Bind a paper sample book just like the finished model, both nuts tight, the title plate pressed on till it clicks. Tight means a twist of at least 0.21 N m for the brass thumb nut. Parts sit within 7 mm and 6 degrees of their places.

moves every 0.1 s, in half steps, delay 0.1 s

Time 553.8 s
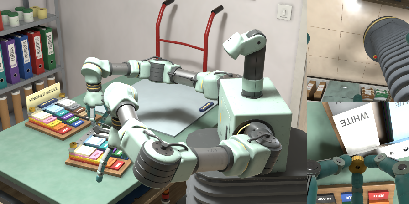C526 R437734685500600500406500466022t500481645i516510645m483508646e503687708 L474703549501600500497500600142t500582647i571459647m429459647e499656485

Rt500509496i487496494m510491494
Rt500501499i498499499m502498499
Rt500499500i501501500m499501500
Rt500498500i501502500m498501500
Rt500497500i502502500m497501500
Rt500497500
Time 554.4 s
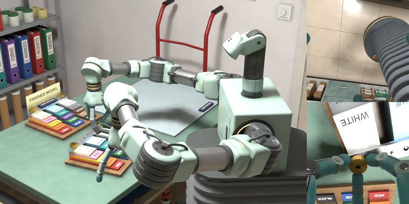C526 R437734685500600500406500467028t500478645i519511646m481510646e503687708 L474703549501600500497500600142t500582647i571459647m429459647e499656485

Rt500499500i501501500
Rt500499500m498501500
R503488497t500498500i502501500m498502500
R502464494500498500500t500498501i502501501
R499448487500484500500t500498501i502501501m498502501
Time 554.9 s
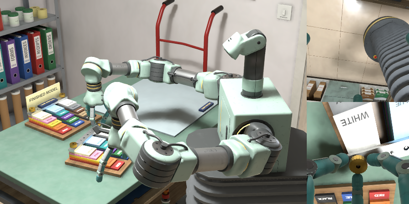C526 R437733685501600500406500467033t500475646i521513646m478512646e503686708 L474703549501600500497500600142t500582647i571459647m429459647e499656485

R489456469500456500500i502500501
R482476451500428500500t500499500i502500500
R476492440502410501500
R475496435499404502500
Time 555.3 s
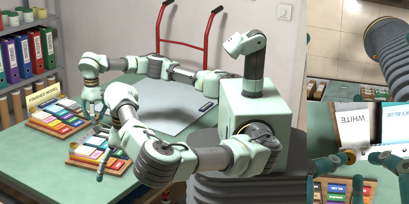C526 R434727678501600500423500437037t500474646i523513646m477513647e498681703 L474703549501600500497500600142t500582647i571459647m429459647e499656485

R475498435499402502500
R475498435500400500500t500499500
R475498435502400501500i500501500
R475498435502400501500
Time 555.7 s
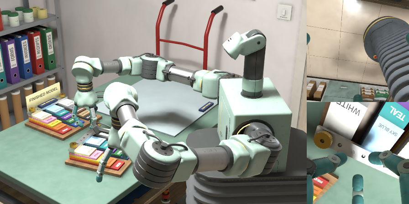C526 R429728667500600500472500404038t500473646i523513646m477513647e493678696 L474703549501600500497500600142t500582647i571459647m429459647e499656485

R477496436499402502500
R477498436499402502500i501500500m499501500
R477496436500402500500
R474498437500402500500
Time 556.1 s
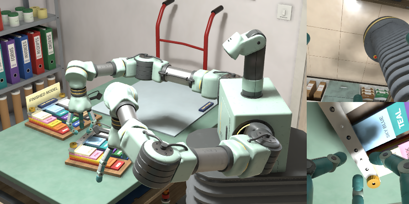C526 R424728656500600500531500405039t500473646i524514646m477514647e488675687 L474703549501600500497500600142t500582647i571459647m429459647e499656485

R475498435500402500500
R477498441499406502500
R481496448499420502500
R488496462500440500500
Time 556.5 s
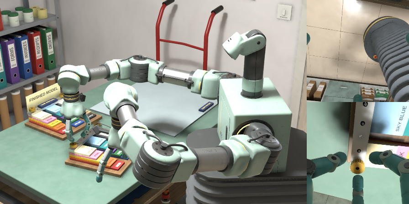C526 R419728645500600500577500437039t500473646i524514646m476514647e483673677 L474703549501600500497500600142t500582647i571459647m429459647e499656485

R494498478500466500500
R499498491
hold
hold
